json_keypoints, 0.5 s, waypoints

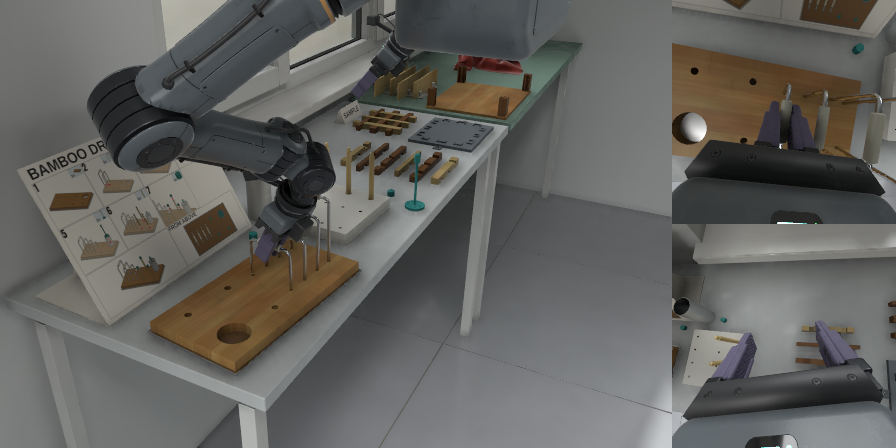R 430 -499 1035, 63 13 -77, 21 -98 0, 84. L 334 82 894, 49 -6 -87, -10 -99 1, 16. Base. Camera -256 928 1483, 42 -78 -46, -88 -47 0
{"right": {"points": [354.1, -515.5, 1127.3, 418.7, -448.5, 1035.5, 440.3, -550.2, 1035.3]}, "left": {"points": [276.1, 89.2, 998.7, 332.5, 64.2, 894.2, 336.2, 100.0, 893.9]}, "base": [0.0, 0.0, 0.000]}

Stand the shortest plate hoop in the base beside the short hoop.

{"right": {"points": [354.1, -515.5, 1127.4, 418.8, -448.5, 1035.5, 440.4, -550.2, 1035.4]}, "left": {"points": [276.9, 87.7, 986.4, 334.1, 70.6, 881.9, 336.2, 90.5, 881.7]}}
